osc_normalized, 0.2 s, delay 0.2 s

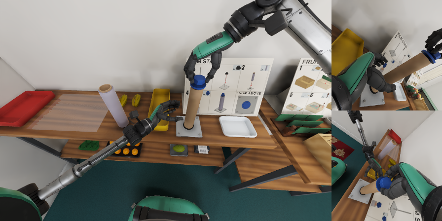R 508 -69 292, 1 0 -100, 2 100 0, 33, tips 15 23 124, 22 71 125, 4 72 126, -12 66 122, -28 67 110. L 501 -8 133, 16 -99 0, -99 -16 1, 78, tips 15 -1 124, 21 -93 125, 4 -94 125, -12 -94 122, -27 -91 108. Base. Head 6 39. Camera 165 7 504, 66 8 -74, 11 -99 -2

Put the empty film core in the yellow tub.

[-0.001, 0.000, 0.003, 0.000, 0.000, 0.546, 0.62, 0.000, 0.000, 0.000, 0.001, 0.008, 0.006, 0.002, 0.008, 0.001, 0.000, 0.000, 0.000, 0.000, 0.000, 0.000, 0.000, 0.000, 0.000, 0.000, 0.000, 0.000, -0.63, 0.000, 0.000, 0.000, 0.000, 0.000, 0.000, 0.000, 0.000, 0.000, 0.000, 0.000, 0.000, 0.000, 0.000, 0.000, 0.000, 0.000, 0.000, 0.000, 0.000]
